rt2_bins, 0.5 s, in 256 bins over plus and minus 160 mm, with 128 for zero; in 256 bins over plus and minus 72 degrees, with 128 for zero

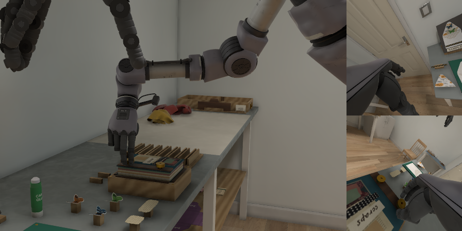R 420 -417 98, 1 -2 -100, 22 97 -1, 29, tips 15 25 125, 22 69 126, 5 69 126, -11 40 66, -27 38 59. L 526 209 393, 0 0 -100, -100 0 0, 96, tips 15 12 123, 26 -105 124, 5 -106 125, -16 -106 122, -40 -102 103. Base. Camera 515 620 407, -20 -96 -18, -98 20 1

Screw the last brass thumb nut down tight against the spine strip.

0 127 128 127 128 128 188 178 128 128 128 128 128 128 128 128 128 128 128 128 128 128 128 128 128 128 128 128 128 0 128 128 128 128 128 128 128 128 128 128 128 128 128 128 128 128 128 128
